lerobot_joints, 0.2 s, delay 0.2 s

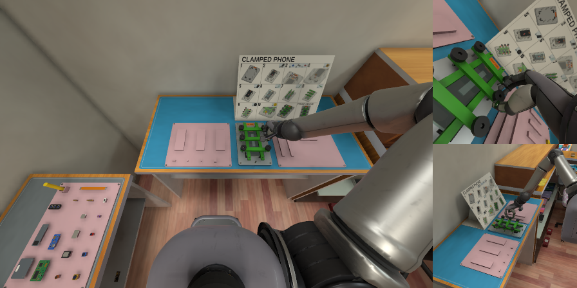R joints 140 33 1 119 25 19 -56, 488 -228 60, 0 0 -100, 100 2 0, 22, tips 11 20 105, 20 55 105, 5 55 105, -9 36 47. Torso joints 830. Base. Head 0 59. Camera 119 -2 602, 52 0 -86, 0 -100 0
{"j1.pos": 140.3, "j2.pos": 33.0, "j3.pos": 1.4, "j4.pos": 118.7, "j5.pos": 24.8, "j6.pos": 18.8, "j7.pos": -56.4, "grip.pos": 28, "thumb_x.pos": 11.5, "thumb_y.pos": 20.1, "thumb_z.pos": 104.6, "index_x.pos": 20.2, "index_y.pos": 55.3, "index_z.pos": 105.3, "middle_x.pos": 5.0, "middle_y.pos": 54.7, "middle_z.pos": 105.3, "ring_x.pos": -8.8, "ring_y.pos": 36.0, "ring_z.pos": 47.0, "t1.pos": 829.8, "forward.pos": 0.0, "left.pos": 0.0, "turn_left.pos": 0.0, "pan.pos": 0.1, "tilt.pos": 59.0}

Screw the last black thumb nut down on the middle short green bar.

{"j1.pos": 134.0, "j2.pos": 47.8, "j3.pos": 9.2, "j4.pos": 100.1, "j5.pos": -3.4, "j6.pos": -25.0, "j7.pos": -84.9, "grip.pos": 38, "thumb_x.pos": 12.4, "thumb_y.pos": 17.4, "thumb_z.pos": 104.6, "index_x.pos": 20.2, "index_y.pos": 60.3, "index_z.pos": 105.3, "middle_x.pos": 5.0, "middle_y.pos": 60.7, "middle_z.pos": 105.3, "ring_x.pos": -8.8, "ring_y.pos": 35.0, "ring_z.pos": 51.0, "t1.pos": 830.2, "forward.pos": 0.0, "left.pos": 0.0, "turn_left.pos": 0.0, "pan.pos": 0.1, "tilt.pos": 59.0}
